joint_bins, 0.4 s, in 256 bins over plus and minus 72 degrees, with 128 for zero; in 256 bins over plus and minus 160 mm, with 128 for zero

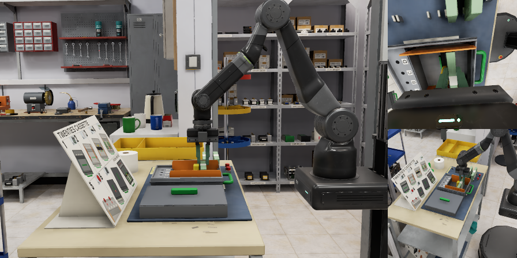R joints -3 38 94 2 48 -88, 522 -37 94, -1 3 -100, -100 1 1, 19. Torso joints 469. Base. Camera 550 1384 413, 0 -99 -14, -100 0 -1

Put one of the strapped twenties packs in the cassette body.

128 128 128 128 128 128 80 128 128 128 128
